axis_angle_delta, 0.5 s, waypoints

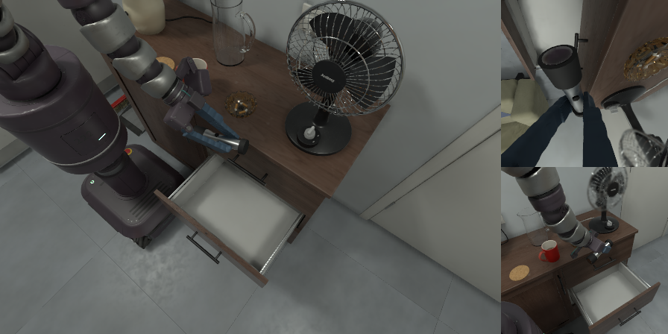R 563 235 513, 64 28 -72, -27 95 12, 29. Camera 852 -66 1109, -28 38 -88, 80 61 1

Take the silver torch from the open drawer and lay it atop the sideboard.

position: -4.5 14.1 8.1; rotation: -0.16 0.31 0.94 20.3; gripper: 1.8
